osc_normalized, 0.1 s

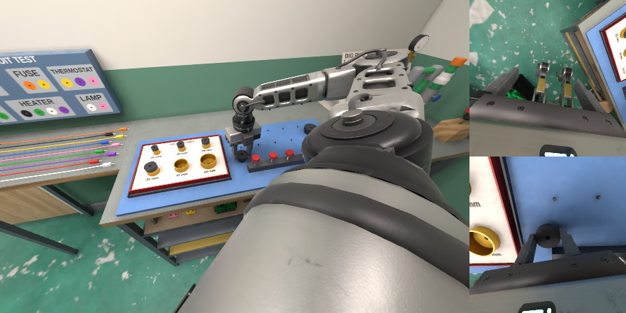R 314 -413 802, 0 0 -100, -49 -87 0, 46. L 361 136 1057, 0 0 -100, 0 -100 0, 110. Base. Head -53 46. Camera 88 -65 1214, 42 -56 -72, -80 -60 0

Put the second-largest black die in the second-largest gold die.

[0.000, 0.000, 0.012, 0.000, 0.000, 0.000, 0.34, 0.000, 0.000, 0.000, 0.000, 0.000, 0.000, -1.00, 0.000, 0.000, 0.000, 0.000, 0.000]
